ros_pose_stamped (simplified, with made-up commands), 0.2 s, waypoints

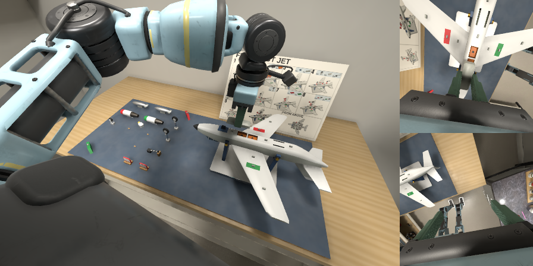R 421 -304 363, 0 0 -100, 0 -100 0, 110. L 538 97 199, -1 1 -100, -99 -14 1, 22. Base. Head 29 46. Camera 192 38 492, 61 33 -72, 48 -88 0
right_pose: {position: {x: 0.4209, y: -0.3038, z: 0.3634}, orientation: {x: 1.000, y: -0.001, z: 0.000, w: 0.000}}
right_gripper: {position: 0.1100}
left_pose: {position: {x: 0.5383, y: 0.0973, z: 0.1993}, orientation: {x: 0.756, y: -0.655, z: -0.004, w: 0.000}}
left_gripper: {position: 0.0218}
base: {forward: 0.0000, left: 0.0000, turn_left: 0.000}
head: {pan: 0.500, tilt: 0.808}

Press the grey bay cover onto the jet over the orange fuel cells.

right_pose: {position: {x: 0.4207, y: -0.3037, z: 0.3633}, orientation: {x: 1.000, y: -0.001, z: 0.000, w: 0.000}}
left_pose: {position: {x: 0.5377, y: 0.0694, z: 0.1855}, orientation: {x: 0.750, y: -0.661, z: -0.001, w: 0.001}}
left_gripper: {position: 0.0000}
base: {forward: 0.0000, left: 0.0001, turn_left: 0.000}
head: {pan: 0.499, tilt: 0.806}
